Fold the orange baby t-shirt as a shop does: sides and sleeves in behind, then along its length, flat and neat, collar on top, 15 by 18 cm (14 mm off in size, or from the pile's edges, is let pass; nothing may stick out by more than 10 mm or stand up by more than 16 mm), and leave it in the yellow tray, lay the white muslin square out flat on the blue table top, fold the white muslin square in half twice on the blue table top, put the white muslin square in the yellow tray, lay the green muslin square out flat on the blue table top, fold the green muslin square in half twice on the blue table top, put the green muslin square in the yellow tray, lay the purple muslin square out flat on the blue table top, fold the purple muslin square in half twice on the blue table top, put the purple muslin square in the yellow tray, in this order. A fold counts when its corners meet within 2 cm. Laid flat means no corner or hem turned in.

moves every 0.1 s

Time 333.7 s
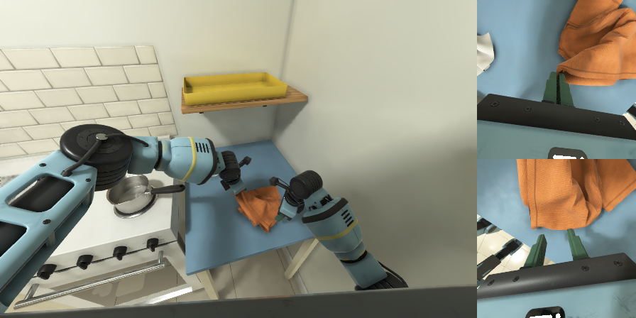C540 R540643336482597514549497587039e584620266 L498635362512594532554521418003e435547308 E497540

R486501489499514501500
R488502490499512501500
R489502492499509502500
R490503493499507501500
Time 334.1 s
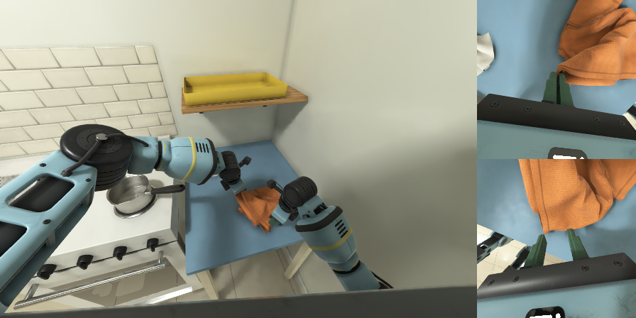C540 R534644331482597516564499577039e579623262 L498635362512594532554521418003e435547308 E497540

R490502495500505501500
R492503496500503500500
R493505498500502500500
R494508499
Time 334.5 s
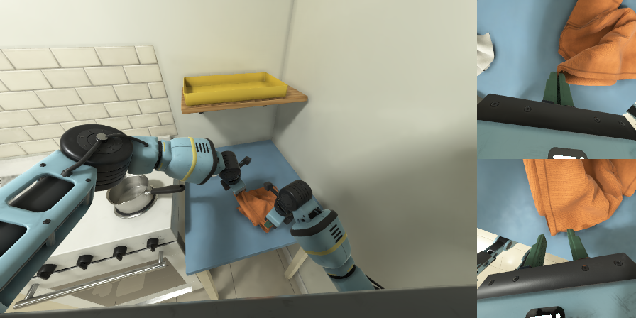C540 R531645330482597517568500573039e577624260 L498635362512594532553521418003e435547308 E497540

R495512499
R496515500
R497516500
R498513500
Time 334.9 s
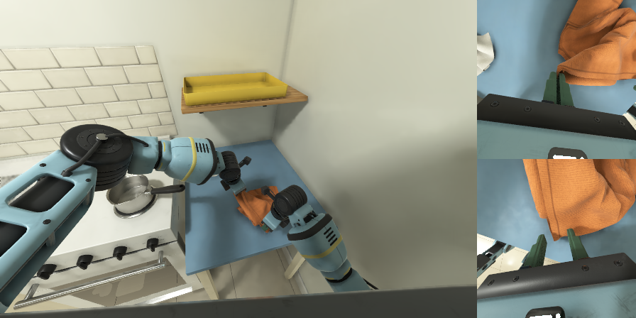C540 R529651330482597517568500573039e576625259 L498635362512594532553521418003e435547307 E497540

R499508500
hold
hold
hold
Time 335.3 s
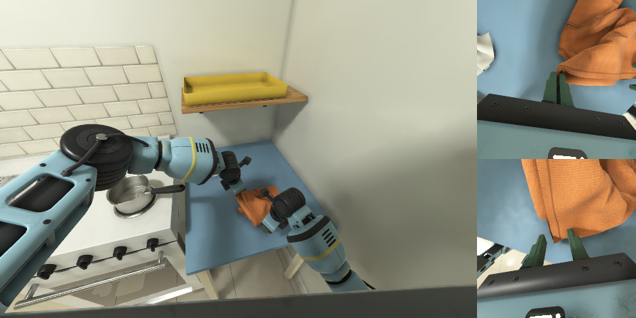C540 R529653330482597517568500573039e576625258 L498635362512594532553521418003e435547308 E497540

R500504500
R500508500
R500512500
R500513500
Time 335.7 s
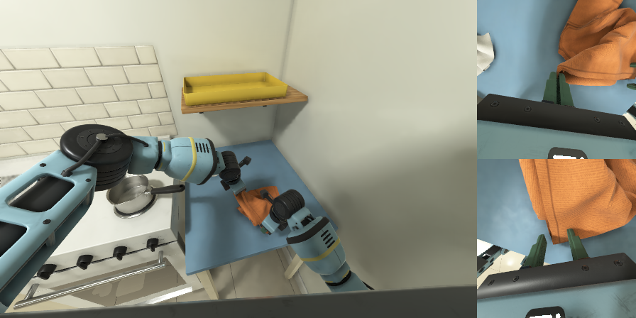C540 R528655330482597517568500573039e576626257 L498635362512594532554521418003e435547308 E497540

R500512500
R500509500
R500506500
hold
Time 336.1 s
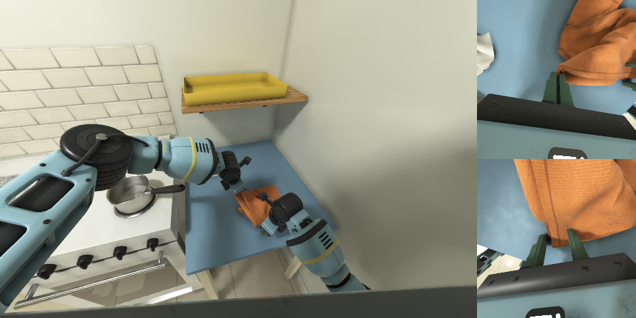C540 R528659330482597517568500573039e576626256 L498635362512594532554521418003e435547308 E497540

hold
R501503500499500500493
R502503501499500500488
R502503502
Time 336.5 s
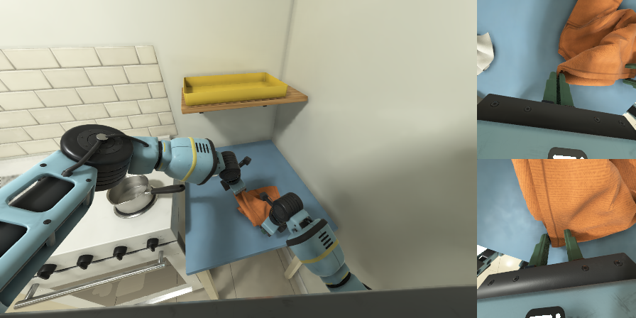C540 R529660330483597517568499573028e576626257 L498635362512594532554521418003e435547308 E497540

R502503502500500501493
R503503502
R502503502499500500496
R502503502
